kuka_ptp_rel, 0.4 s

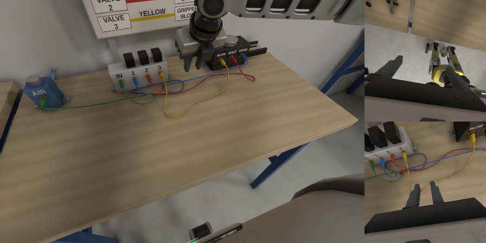R joints 101 50 -99 108 77 -76 61, 503 -202 156, 38 0 -92, 0 -100 0, 26. L joints 25 123 23 129 -33 102 -135, 199 277 351, 0 0 -100, 0 -100 0, 110. Torso joints 416. Base. Head -20 52. Camera 111 -26 433, 58 -21 -78, -34 -94 0

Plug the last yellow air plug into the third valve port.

R: PTP_REL {A1 0.20, A2 0.59, A3 0.16, A4 0.67, A5 0.12, A6 -0.27, A7 0.01}
L: PTP_REL {A1 0.07, A2 0.02, A3 0.03, A4 0.04, A5 0.07, A6 0.01, A7 0.04}
